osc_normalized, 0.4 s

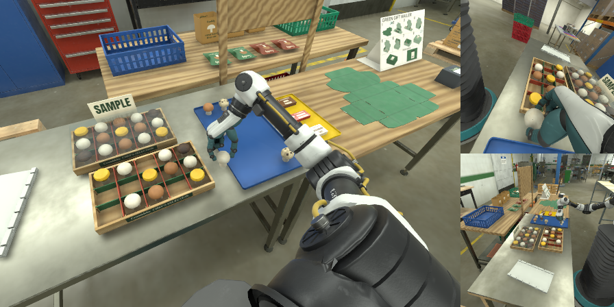R 417 -370 956, -23 13 -96, 49 87 0, 25, tips 15 19 125, 15 73 126, 7 44 67, -10 41 59, -22 41 53. Base. Head -43 46. Camera 61 -61 1471, 49 -47 -73, -68 -73 1

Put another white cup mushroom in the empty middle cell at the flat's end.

[0.273, 0.507, 0.003, -0.009, -0.005, -0.014, 0.79, 0.000, 0.000, 0.000, 0.000, 0.000, 0.000, 0.000, 0.000, 0.000, 0.000, 0.000, 0.000, 0.000, 0.000, 0.000, 0.000, 0.000, 0.000, 0.000, 0.000]
